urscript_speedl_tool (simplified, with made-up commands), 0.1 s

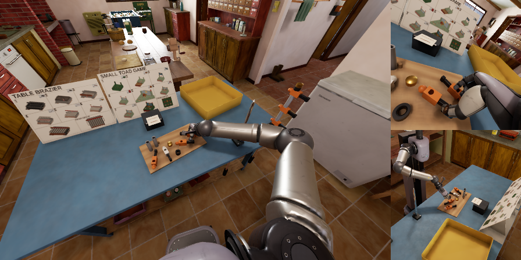R -35 565 453, -34 94 -3, -9 0 100, 27, tips 12 12 104, 12 67 106, 5 37 62, -8 34 55. Base. Head -15 49. Camera 659, 0 75 66, 100 0 0

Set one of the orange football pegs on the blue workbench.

speedl(in_tool([-0.002, 0.000, 0.042, 0.00, 0.00, 0.00]), a=5)
rq_move(184)
set_thumb([-0.001, 0.041, 0.010])
set_index([0.000, -0.039, 0.000])
set_middle([0.000, 0.000, 0.000])
set_ring([0.000, 0.000, 0.000])
set_base([0.000, 0.000, 0.00])
set_head([0.00, 0.00])
